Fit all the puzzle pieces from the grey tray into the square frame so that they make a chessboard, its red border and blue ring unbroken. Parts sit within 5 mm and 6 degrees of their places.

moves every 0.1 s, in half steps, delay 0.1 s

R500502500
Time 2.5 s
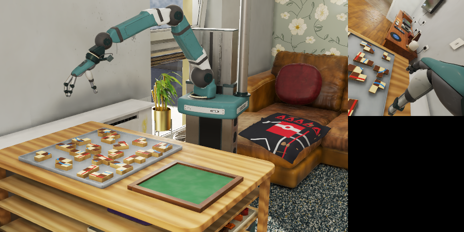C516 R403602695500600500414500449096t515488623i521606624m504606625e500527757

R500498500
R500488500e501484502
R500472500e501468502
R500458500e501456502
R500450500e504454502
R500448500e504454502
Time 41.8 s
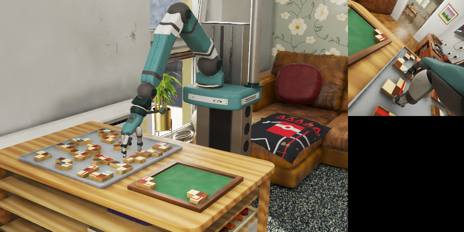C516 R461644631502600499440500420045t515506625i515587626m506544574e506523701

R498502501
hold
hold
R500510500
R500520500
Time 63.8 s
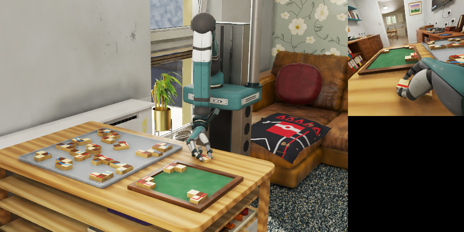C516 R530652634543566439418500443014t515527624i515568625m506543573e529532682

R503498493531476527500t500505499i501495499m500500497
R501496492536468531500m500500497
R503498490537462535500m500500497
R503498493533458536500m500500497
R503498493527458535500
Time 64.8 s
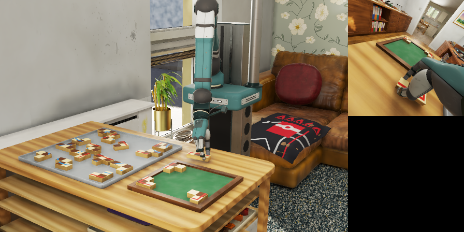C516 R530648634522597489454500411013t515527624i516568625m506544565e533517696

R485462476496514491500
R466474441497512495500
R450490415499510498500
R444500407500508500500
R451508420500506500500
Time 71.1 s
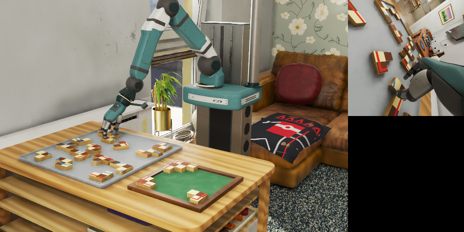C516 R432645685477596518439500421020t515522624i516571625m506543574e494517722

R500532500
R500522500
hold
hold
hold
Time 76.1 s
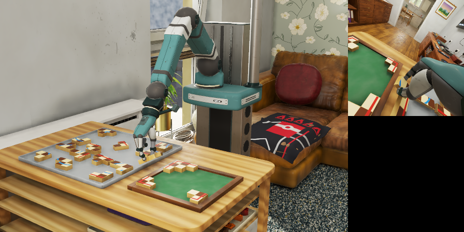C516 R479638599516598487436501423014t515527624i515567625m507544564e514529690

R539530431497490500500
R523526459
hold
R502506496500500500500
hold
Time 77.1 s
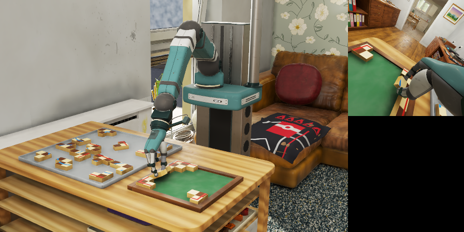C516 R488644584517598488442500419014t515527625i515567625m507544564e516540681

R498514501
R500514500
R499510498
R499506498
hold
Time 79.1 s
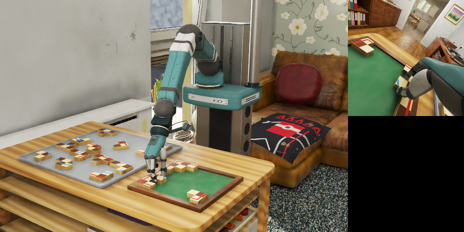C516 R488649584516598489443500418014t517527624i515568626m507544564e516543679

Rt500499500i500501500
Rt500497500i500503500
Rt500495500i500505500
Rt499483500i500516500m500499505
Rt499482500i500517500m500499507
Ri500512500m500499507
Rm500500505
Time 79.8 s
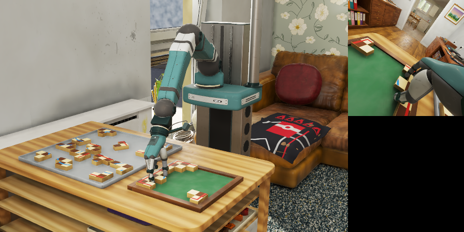C516 R488650584516598489443500418039t516510625i515585626m507543570e515543679

hold
R499498498m500501502
R500482500
R495464503i501503499
R480456524502500503500
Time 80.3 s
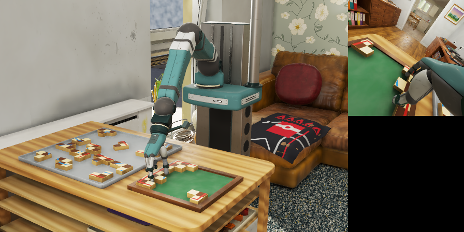C516 R488647584516598489443500418044t516506625i515587626m507544574e516542680

R460458548503500505500i501500500
R439468573506502508500i500499500
R425478588507502510500
R418486595507504510500
R417492598509504509500
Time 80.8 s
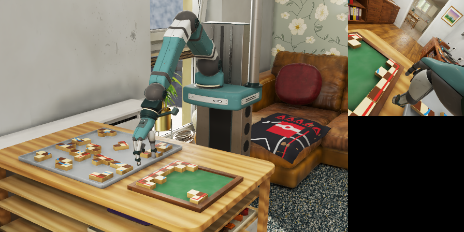C516 R474638600510599492442499419044t516506625i516587625m507544574e512531689

R417496598510504510500
R416496599510504510500
R416498599510504510500
R416500599508506511500
R415502597508506511500
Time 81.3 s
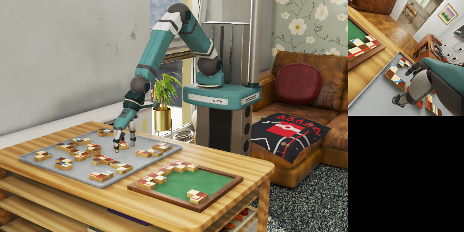C516 R453636625501600499439500421044t516506625i516587625m507544574e505524700

R414504600510506510500
R413504599510506510500
R414506600509508509500
R414508600509508509500
R416510599510506510500
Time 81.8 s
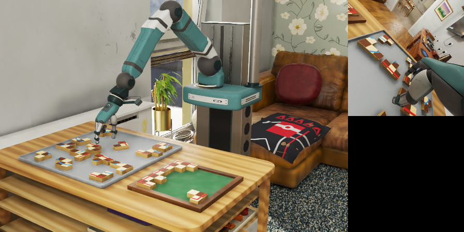C516 R432637650493600506434500425044t516506625i516587625m507544574e497521710

R416512599510506510500
R416516599510508510500
R417520598509508509500
R424524590509506509500
R444528569507504507500
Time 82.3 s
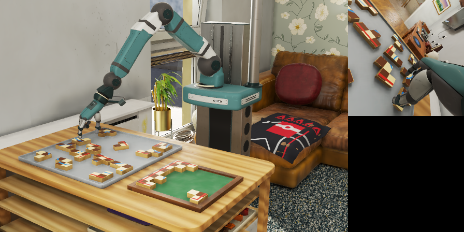C516 R411640675486598515430500429044t516506625i516587625m507544574e488523719

R464528545503504505500
R482520523
hold
hold
hold
R500510503
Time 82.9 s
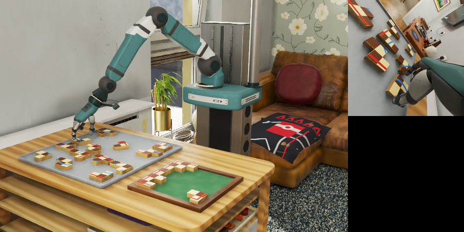C516 R404645683483597517428500430044t516506625i516587625m507544574e483527722

R500520503
R500530500
R500530500
R500522500
hold
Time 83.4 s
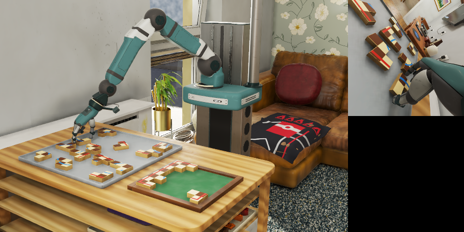C516 R404649683483597517428500430044t516506625i516587625m507544574e481530721

hold
hold
Rt500504500i500494500
hold
Ri500494500
Rt500503500i500495500
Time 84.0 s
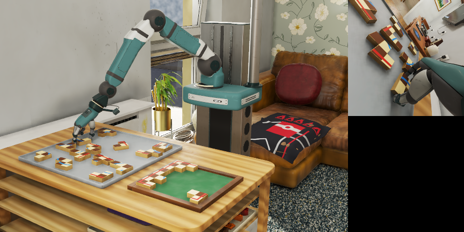C516 R404650683483597517428500431039t516509625i515582625m507544574e480531721

Rt500501500i500498500
Rt500505500i500495500m500500498
R500492500t500506500i500494500m500500497
R500472500t500507500i500493500m500500497
R515462504t500507500m500500497
R540466511500498500500m500500497
R567478519500496500500m500500497
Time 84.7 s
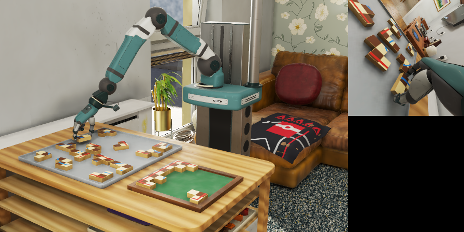C516 R405646683483597517428500430037t515509625i515580625m507544570e483527722

R591492524500496500500m500500497
R588512524502496499500
R560534516m500500497
R527544508
R510540503
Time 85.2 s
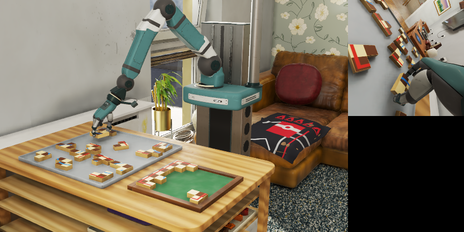C516 R423645688482597517430500428037t515509625i515580626m507544566e490519724

R501524502495508496500
R498512501486526488500
R494504502476542480500
R493502505471550479500
R495504506467554482500
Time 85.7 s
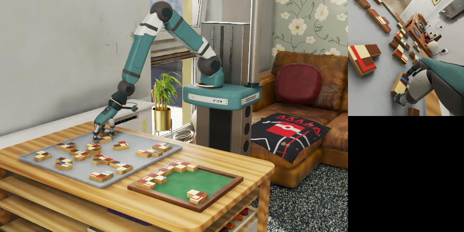C516 R424650689492599510420500440037t514510625i515580626m507544565e487522723

R499504508466554483500
R499504508464554487500
R499504508461554491500
R501506509458552496500
R504506509456550500500
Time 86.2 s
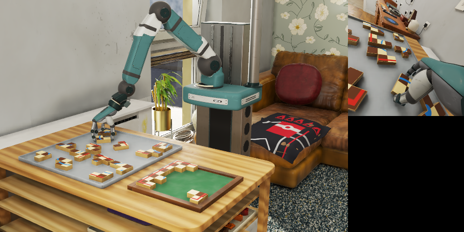C516 R424651689504598479401500484037t514510625i515580626m507544565e486522725

R504508509452548502500
R503508508450546506500
R503508508453538509500
R505508507460528509500
R503506505471518508500
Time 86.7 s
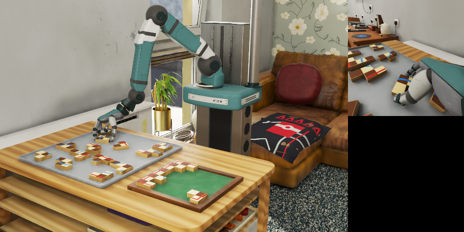C516 R424651690485581443403500525037t515510625i515580626m507544565e482527725

Rt502507499
R500504500
R499504498500500500500
hold
R500502500t500503500i500497500
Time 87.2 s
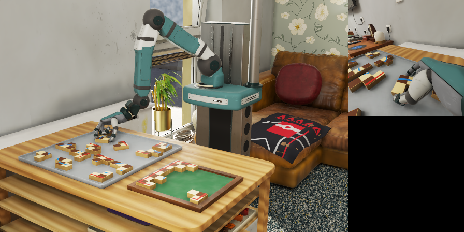C516 R424651690478572435405500533037t516510624i515580626m507544565e479530724

Rt499500500i500501500
Rt500498500i500502500
Rt500496500i500504500
Rt500496500i500504500
Rt500498500i500505500m500500502
Ri500503500m500499505
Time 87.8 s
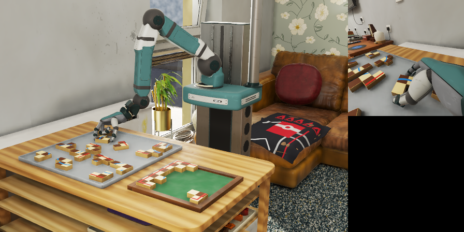C516 R425651690478572435405500533043t516506624i515584626m507544565e479530724

Rt499501500m500500506
R500490500m500500506
R500470500m500500505
R500464500
R502480499
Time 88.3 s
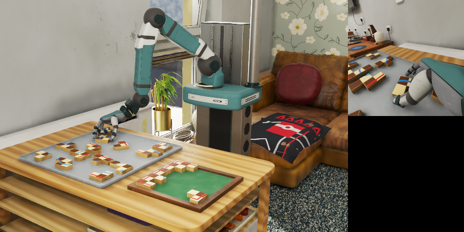C516 R424648690478572435405500533044t515506624i515587626m507543573e481528724

hold
hold
R500502500
R499500498509494499500t500512500i500489500
R497496495527482493500t500513500
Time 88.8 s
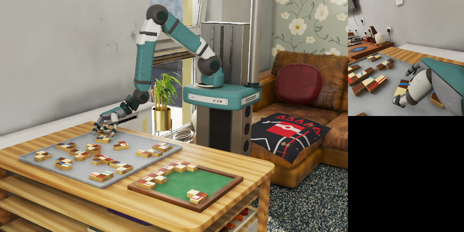C516 R425645690478572435405500532044t515506624i515587626m507543574e483525725

R497494492545468490500t500511500i500489500
R497492490557454491500t500503500i500494500
R498494487561442493500t500501500i500496500
R500496486559436500500t500502500
R504498488556432507500t500499500i500498499
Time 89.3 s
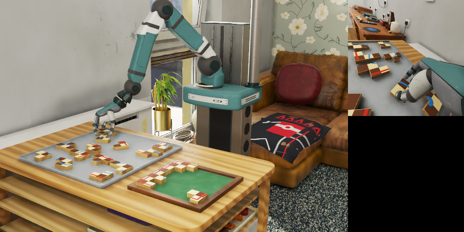C516 R425645689499593464400499501025t515518624i515573626m507543574e489519727

R505500487551430513500t501504500i501494499m500500499
R506500488548428520500t500502500i501500500m499500500
R507502490545428525500t501505500i501496500
R510504490542428532500t500501500i499503500m500500501
R513506491538430537500
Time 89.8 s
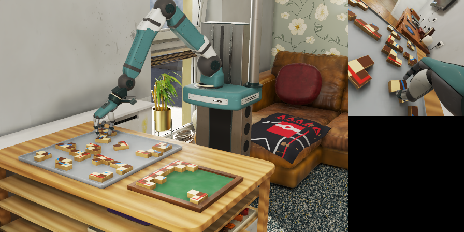C516 R426644688493599508418499442020t515522624i516570625m506543574e491518725

R514506492536434543500t500499500
R517508496532440548500
R515508497526450548500
R510508497518466539500
R507506500509480526500
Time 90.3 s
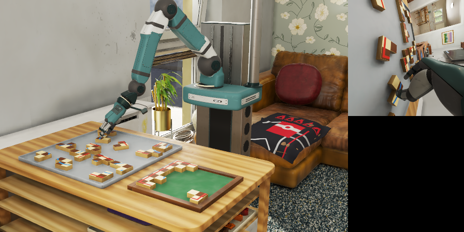C516 R427645687448583521462500408021t515522624i515572625m506543574e492519721

R503506500504492512500
hold
hold
hold
R500510500
R500520500
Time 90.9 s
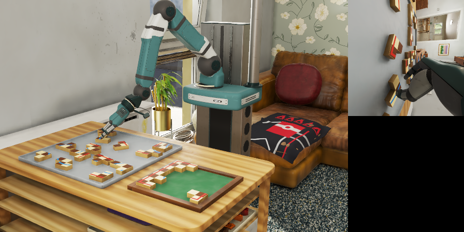C516 R428645687437575519470500405021t515522624i515572625m506543574e491521720

R500530500
R500532500
R500522500
hold
hold
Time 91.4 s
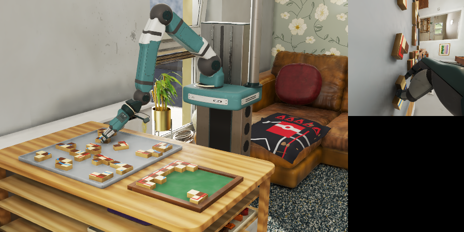C516 R428651687437576520470500405021t515522624i515572625m506543574e487525718

Rt500505500i500496500
hold
Rt500505500i500496500
Rt500504500i500496500
Rt500499500i500501500
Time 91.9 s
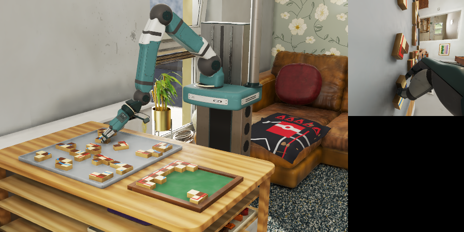C516 R428651687437576520470500405015t515526624i515569625m506543574e487525718

Rt500503499i501497499m500500499
R500502500500502497500t500506499i501494499m500500497
R497500500494512485500t500506499
R494498499488524469500m500500497
R492498499481536459500t501506499i501494499m500500497
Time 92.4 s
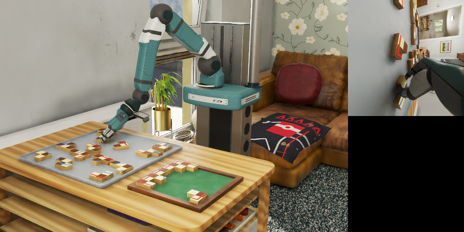C516 R428651687444580521465500406013t515527624i515568625m507543572e488524718

R491500501478542459500m500500497
R491500501477546460500m500500497
R491500501475550464500
R492500503472552468500i500494499m500500497
R493502505470554472500
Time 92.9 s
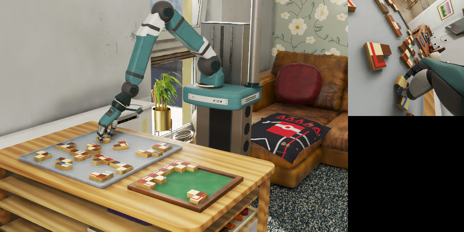C516 R427651686483597516431500427013t515527624i516568625m507543567e489522721

R495502506469554478500
R495502506467554482500m500501499
R497502507466554483500
R499504508464554487500
R500504510461552491500
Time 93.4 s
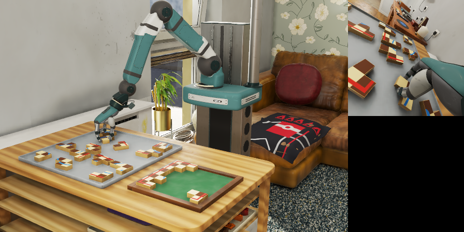C516 R427650687504599490405500468014t515527624i515568625m507544565e488522723

R501506509461552493500
R501506509460546496500
R502502506467536499500
R500490503486514500500
R500476497507492500500
